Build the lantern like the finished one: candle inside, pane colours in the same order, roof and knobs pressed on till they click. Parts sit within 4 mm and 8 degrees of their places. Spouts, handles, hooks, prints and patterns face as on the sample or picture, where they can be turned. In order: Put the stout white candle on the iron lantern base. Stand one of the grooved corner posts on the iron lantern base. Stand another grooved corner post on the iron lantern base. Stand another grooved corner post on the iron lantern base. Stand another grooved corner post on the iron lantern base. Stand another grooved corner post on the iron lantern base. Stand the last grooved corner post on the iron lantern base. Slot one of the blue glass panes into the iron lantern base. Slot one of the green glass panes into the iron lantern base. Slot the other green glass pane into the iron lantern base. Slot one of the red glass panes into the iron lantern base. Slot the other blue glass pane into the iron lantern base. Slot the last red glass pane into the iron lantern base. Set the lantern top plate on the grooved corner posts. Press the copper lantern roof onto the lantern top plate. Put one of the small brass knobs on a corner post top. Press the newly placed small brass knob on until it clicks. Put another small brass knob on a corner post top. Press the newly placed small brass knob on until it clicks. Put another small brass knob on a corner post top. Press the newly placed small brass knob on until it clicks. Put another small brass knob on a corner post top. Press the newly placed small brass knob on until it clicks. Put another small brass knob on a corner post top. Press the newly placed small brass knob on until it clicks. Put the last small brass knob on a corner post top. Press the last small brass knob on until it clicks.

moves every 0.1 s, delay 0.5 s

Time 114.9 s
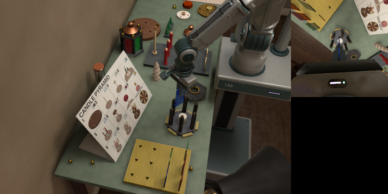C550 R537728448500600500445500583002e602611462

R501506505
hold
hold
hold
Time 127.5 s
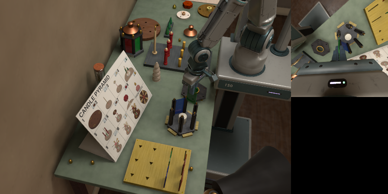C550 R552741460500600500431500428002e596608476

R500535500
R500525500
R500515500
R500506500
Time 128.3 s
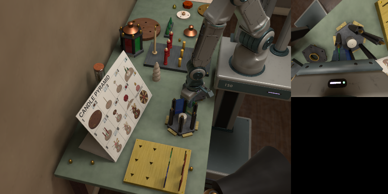C550 R552764460500600500431500428002e574620466

hold
hold
hold
R500492500
R500479500
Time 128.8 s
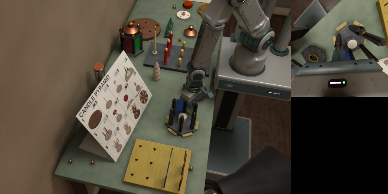C550 R552765460500600500431500428002e572621466

R500467499
R500460497500501501500
R495464488500505500500e539484501
R489475474500512500500e526495489
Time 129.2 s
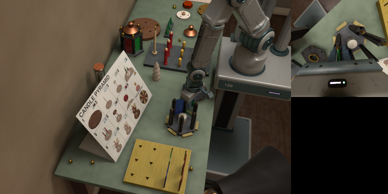C550 R552766460500600500431500428018e572621466

R484487462501517500507
R483495456501519500500
R483499456500520500500
R483502456500520500500
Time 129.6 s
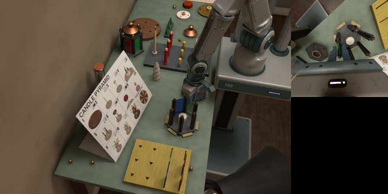C550 R552754460500600500430500428018e584614469

R484503461500518500500
R487503467500514500500
R490502476499511501500
R493501482499508501500
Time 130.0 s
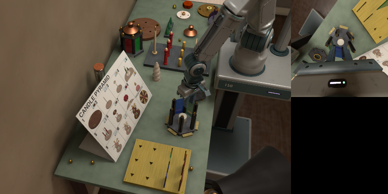C550 R547746449500600500419500442025e592614462

R492502481500509500500
R489503472500512500500
R485505463500516500500e501522473
R483506458500519500500
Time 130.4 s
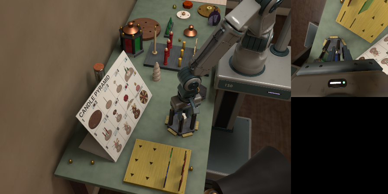C550 R540747430500600501406500467025e591620451

R483508456500520500500
R482510455500520501500
R484514459499518501500
R487520467499514500500
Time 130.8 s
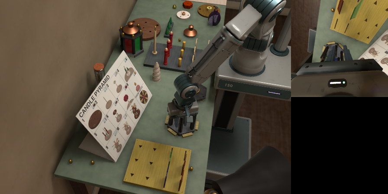C550 R536748421500600500402500481025e591625445

R491527479499510500500
R496534491
R500533498
R500524500e496515493
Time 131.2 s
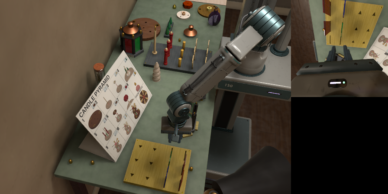C550 R529751403500600501400500509025e590637432

R499513500
hold
R500501501500500500500
hold
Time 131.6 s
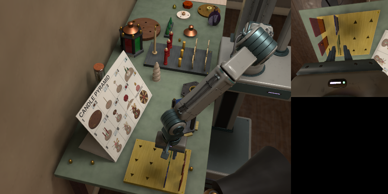C550 R525762393500600500403500524025e586649425

hold
hold
R500499500
hold
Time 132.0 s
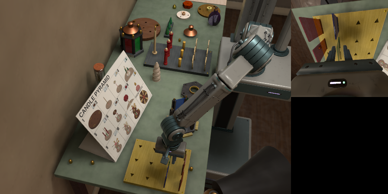C550 R525769393500600500403500524025e585653423

hold
hold
hold
R500501499500500500475
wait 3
R501498500
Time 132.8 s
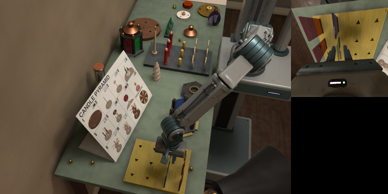C550 R525769393500600500403500524025e585653423

R501487501
R501474503500498500500
R503465512500492500500
R504464523500486500500
R505467530500482500500
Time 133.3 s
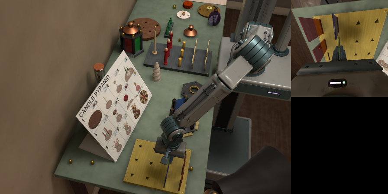C550 R525769393500600500403500524002e585654423

R506471532500481500500
R506476532501481499500
R506478531501481499500e505475523
R505482527500484500500
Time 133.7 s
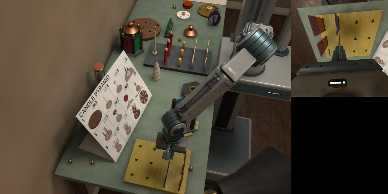C550 R525760395500600500402500520002e587647426

R505486523500487500500
R503490516501490500500
R502492512501492500500
R503491514500491500500
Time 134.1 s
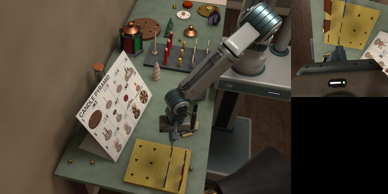C550 R528748408500600500400500493002e588633437

R504488520500488500500
R505485527500485499500
R506483531500482499500
R506484532500481500500
